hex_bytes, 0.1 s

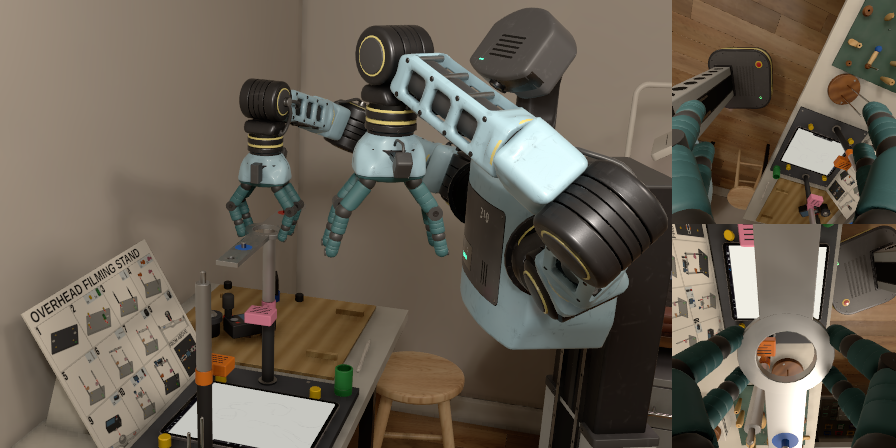R -107 426 1345, 0 100 0, 97 0 -26, 57, tips 19 -35 130, 19 38 131, -19 37 131, -19 -35 131. L 69 308 938, 0 100 0, -99 0 -11, 112, tips 19 66 131, 19 -66 131, -19 -66 131, -19 66 131. Base. Camera 820, 1 29 96, 100 -4 0

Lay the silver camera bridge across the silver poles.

7FF7C4803800800800A05800800800800800800800800800800800800800800800800800800000800800800800800800800800800800800800800800800
